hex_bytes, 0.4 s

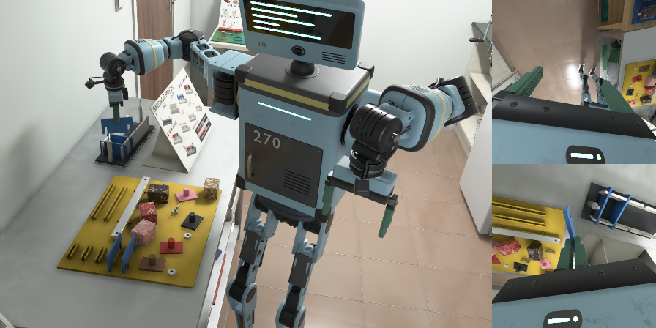R -411 886 1652, 0 100 1, -29 -1 96, 5. L 263 625 801, 0 100 0, -86 0 52, 110. Base. Camera 1130, 4 54 84, 100 -7 0

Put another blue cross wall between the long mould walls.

712C838458017F4ADDFFF800800800800800800000800800800
